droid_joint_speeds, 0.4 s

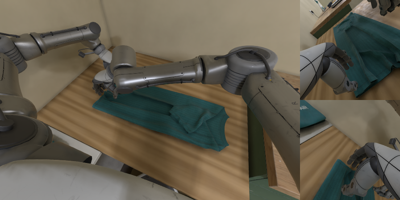R joints 89 3 -83 98 63 -47 33, 411 342 133, 0 3 -100, 3 100 3, 59, tips 12 13 134, 25 88 135, 7 88 135, -11 89 132. L joints 52 74 -57 85 125 -71 -81, 591 417 67, 0 -4 -100, 4 100 -4, 41, tips 14 -22 134, 25 -80 135, 7 -80 135, -11 -80 131. Torso joints 699. Base. Head 20 53. Camera 126 30 589, 56 21 -80, 35 -94 0

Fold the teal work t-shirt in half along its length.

[-0.07, 0.18, 0.00, 0.14, -0.11, -0.05, 0.12, 0.43, 0.000, 0.000, 0.000, 0.000, 0.000, 0.000, 0.000, 0.000, 0.000, 0.000, 0.000, 0.000, 0.14, -0.26, -0.01, -0.14, -0.10, -0.12, 0.03, 0.60, 0.000, 0.000, 0.000, 0.000, 0.000, 0.000, 0.000, 0.000, 0.000, 0.000, 0.000, 0.000, 0.000, 0.000, 0.000, 0.150, 0.00, 0.00]
